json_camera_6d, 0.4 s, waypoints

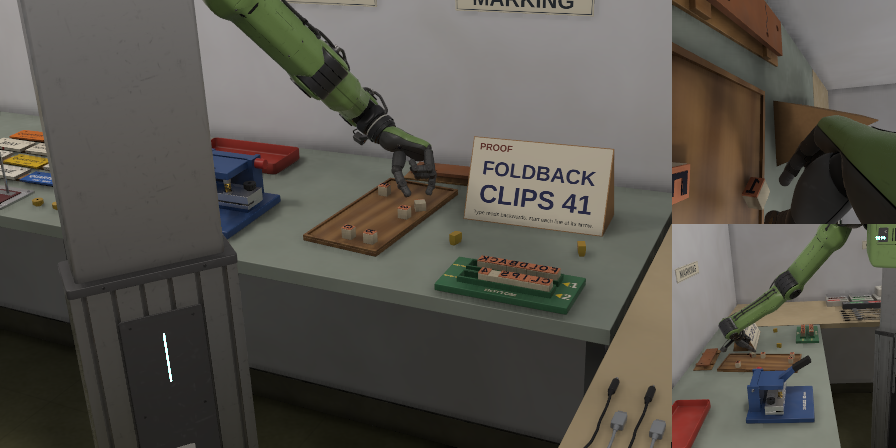R 169 -70 2011, 10 93 -34, 99 -9 4, 16, tips 15 25 124, 15 69 125, 7 43 74, -10 40 66. Base. Camera 813, -6 -91 -41
{"arm": {"position": [0.169, -0.070, 2.011], "rotation": [-0.011, 0.347, 0.938, 0.995, -0.090, 0.045], "gripper": 0.016, "thumb": [0.015, 0.025, 0.124], "index": [0.015, 0.069, 0.125], "middle": [0.007, 0.043, 0.074], "ring": [-0.010, 0.040, 0.066]}, "base": [0.000, 0.000, 0.000]}

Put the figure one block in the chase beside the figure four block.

{"arm": {"position": [0.173, -0.055, 2.017], "rotation": [-0.012, 0.308, 0.951, 0.996, -0.083, 0.039], "gripper": 0.016, "thumb": [0.015, 0.025, 0.124], "index": [0.015, 0.068, 0.125], "middle": [0.007, 0.043, 0.074], "ring": [-0.010, 0.040, 0.065]}, "base": [0.000, 0.000, 0.000]}
